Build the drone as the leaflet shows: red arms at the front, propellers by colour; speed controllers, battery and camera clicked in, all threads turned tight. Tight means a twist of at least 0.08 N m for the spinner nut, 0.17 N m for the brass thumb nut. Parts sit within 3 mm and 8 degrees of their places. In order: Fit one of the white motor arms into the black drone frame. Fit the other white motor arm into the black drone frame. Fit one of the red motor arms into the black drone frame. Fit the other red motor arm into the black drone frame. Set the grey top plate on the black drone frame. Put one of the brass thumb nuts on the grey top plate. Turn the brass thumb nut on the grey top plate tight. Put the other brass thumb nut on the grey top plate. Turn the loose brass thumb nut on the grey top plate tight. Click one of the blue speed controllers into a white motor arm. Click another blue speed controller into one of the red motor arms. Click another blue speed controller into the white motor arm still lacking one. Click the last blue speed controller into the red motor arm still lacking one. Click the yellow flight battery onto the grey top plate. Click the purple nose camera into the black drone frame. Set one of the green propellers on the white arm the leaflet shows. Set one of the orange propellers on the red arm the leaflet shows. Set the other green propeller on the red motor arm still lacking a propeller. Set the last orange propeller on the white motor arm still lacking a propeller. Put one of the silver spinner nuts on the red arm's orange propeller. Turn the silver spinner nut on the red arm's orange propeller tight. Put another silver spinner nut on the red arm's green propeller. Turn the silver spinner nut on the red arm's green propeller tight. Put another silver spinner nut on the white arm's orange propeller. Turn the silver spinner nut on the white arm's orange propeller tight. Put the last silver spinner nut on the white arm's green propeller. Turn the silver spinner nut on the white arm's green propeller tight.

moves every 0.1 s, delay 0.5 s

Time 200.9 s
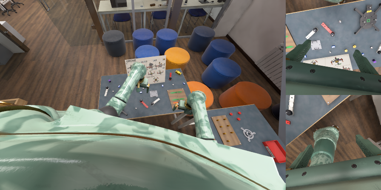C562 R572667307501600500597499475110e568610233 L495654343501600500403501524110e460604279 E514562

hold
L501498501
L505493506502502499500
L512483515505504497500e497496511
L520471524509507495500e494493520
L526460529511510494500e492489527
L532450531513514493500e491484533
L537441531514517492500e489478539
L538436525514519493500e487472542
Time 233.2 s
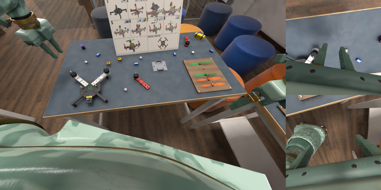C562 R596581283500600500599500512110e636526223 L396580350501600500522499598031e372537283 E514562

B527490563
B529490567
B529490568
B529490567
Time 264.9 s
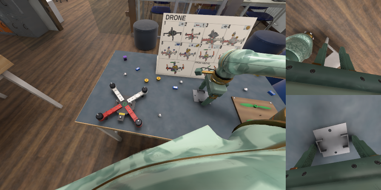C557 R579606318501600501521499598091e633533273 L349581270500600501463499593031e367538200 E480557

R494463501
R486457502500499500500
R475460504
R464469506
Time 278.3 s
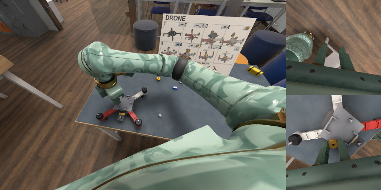C557 R470595305500600502560502420023e537562322 L349582270500600501463499593031e367538200 E480557

R501500499499558499500
R501500499499545499500
R501500499499530500500
R501500499500522500500
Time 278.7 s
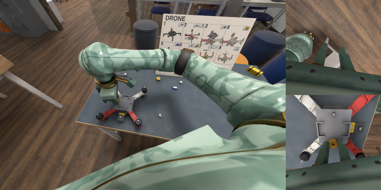C557 R470595306499600502497502400023e538556324 L349582270500600501463499593031e367538200 E480557

R501500499500520500500
R501500499500520500500
R501500499499523500500
R501500499499536500500e500491501
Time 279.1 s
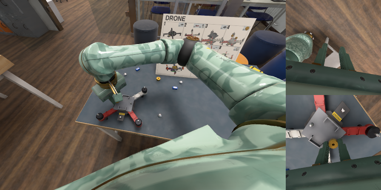C557 R470595306500600502426501433023e539548326 L349582270500600501463499593031e367538200 E480557

R501500499499551500500
R501500499499559500500
R501500499499560499500
R501500499499561499500
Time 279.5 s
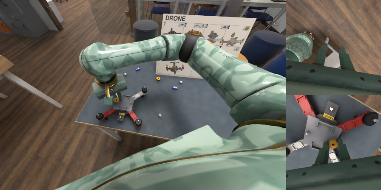C557 R470595306499600502409500459023e539544327 L349582270500600501463499593031e367538200 E480557

R501500498500561499500e497480499
R501500498500560499500
R501500498499558500500
R501500498499545500500
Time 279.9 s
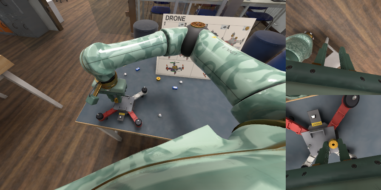C557 R470595306499600502403499525023e539538327 L349582270500600501463499593031e367538200 E480557

R501500498499530499500
R501500498499521499500
R501500498500520500500
R501500498500520500500
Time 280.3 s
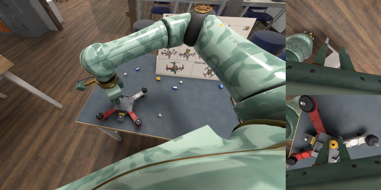C557 R470595306500600502458498591023e538529327 L349582270500600501463499593031e367538200 E480557

R501500498499522500500
R501500498499536500500
R501500498499551500500
R501500497499559499500
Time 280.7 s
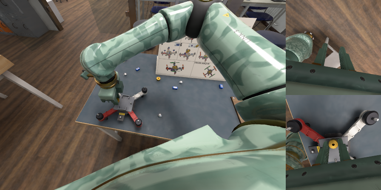C557 R470595306500600502508498600023e538524326 L349582270500600501463499593031e367538200 E480557

R501500497499558499500
R501500497499545500500
R501500498500527500510
R501500498500505500509
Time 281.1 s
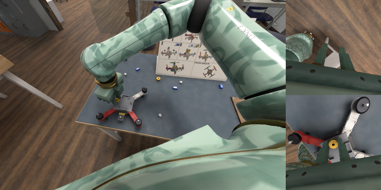C557 R470595306499600502545499589023e537519325 L349582270500600501463499593031e367538200 E480557

R501500499500485500500
R500500500500464500500
R500499500500448500500
R500499500500440500500
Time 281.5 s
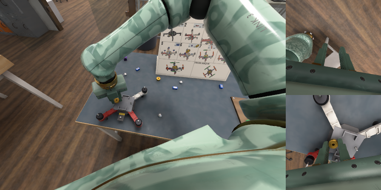C557 R470595306499600502595500531023e534511322 L349582270500600501463499593031e367538200 E480557

R500499500500438500500e507526508
R500500500501438500500
R500500500501439500500
R500499500500439500500
